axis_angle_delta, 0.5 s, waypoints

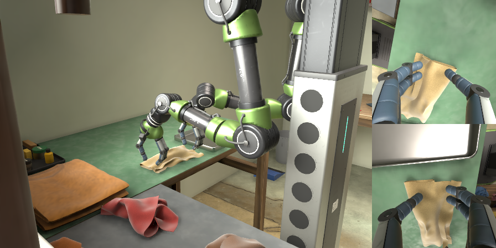R 409 44 44, 5 -1 -100, -100 -3 -5, 45, tips 0 -31 145, 12 31 147, -12 32 146. L 406 257 45, 5 -1 -100, 94 34 4, 43, tips 0 30 145, 12 -30 146, -12 -31 146. Base. Camera -468 974 534, 66 -68 -30, -72 -69 -1

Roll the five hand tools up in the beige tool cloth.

right position: -1.0 0.1 -1.3; rotation: 0.25 -0.97 0.00 1.1; gripper: 4.4; thumb: 0.0 0.0 -0.1; index: 0.0 -0.1 0.0; middle: 0.0 -0.2 0.0
left position: -1.2 -0.1 -1.4; rotation: 0.08 -1.00 -0.04 1.4; gripper: 4.4; thumb: 0.0 0.1 0.0; index: 0.0 0.0 0.0; middle: 0.0 0.1 0.0
base: 0.0 0.0 0.0
